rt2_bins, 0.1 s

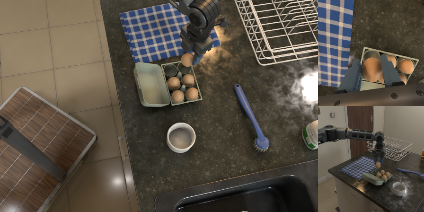R 602 -613 97, 0 0 -100, -34 -94 0, 41. Camera 54 -772 995, 35 16 -92, 54 -84 6

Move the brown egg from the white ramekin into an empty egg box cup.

0 128 128 120 128 128 128 153
